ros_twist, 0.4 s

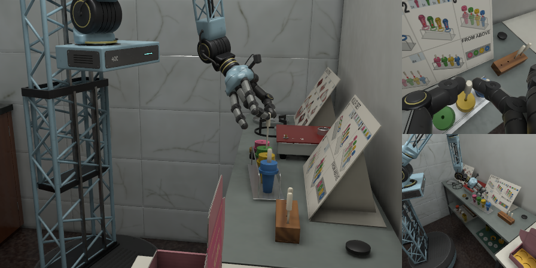R 708 -28 235, 74 -22 -63, -25 -97 4, 7, tips 0 -17 176, 30 101 174, 0 14 178, -30 95 176. Camera 1111 -1269 527, -43 86 -27, 89 45 0

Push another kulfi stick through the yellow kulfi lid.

twist: {linear: {x: 0.000, y: -0.001, z: -0.044}, angular: {x: -0.02, y: -0.03, z: 0.00}}
gripper: {position: 0.000}
thumb: {thumb_x: 0.000, thumb_y: 0.000, thumb_z: 0.000}
index: {index_x: 0.000, index_y: 0.000, index_z: 0.000}
middle: {middle_x: 0.000, middle_y: 0.000, middle_z: 0.000}
ring: {ring_x: 0.000, ring_y: 0.000, ring_z: 0.000}
